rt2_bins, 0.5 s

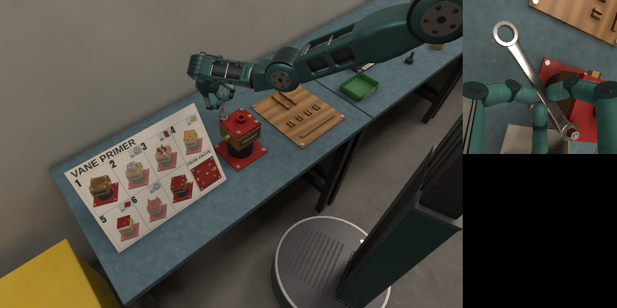R 597 -42 156, -26 -31 -91, -86 50 7, 12, tips 0 -12 135, 15 9 137, -11 7 135. Base. Camera 96 670 950, 34 -52 -78, -85 -53 -2

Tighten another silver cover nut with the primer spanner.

0 123 132 129 127 129 126 255 128 128 128 128 128 128 128 128 128 128 128 128
